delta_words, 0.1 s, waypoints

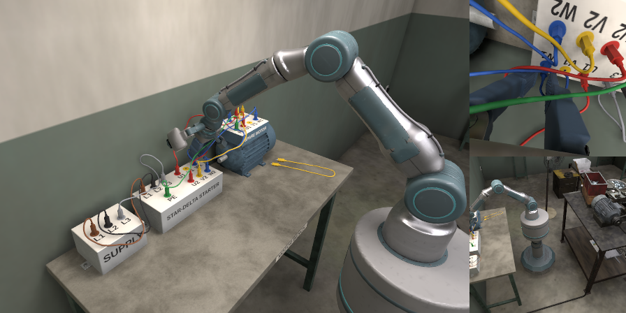R -128 601 993, -37 89 26, -62 -2 -79, 19. Base. Camera 731, 2 52 86, 100 -4 0

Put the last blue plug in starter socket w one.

R right 8 up 51 near 8 tipaway 0 B500500500
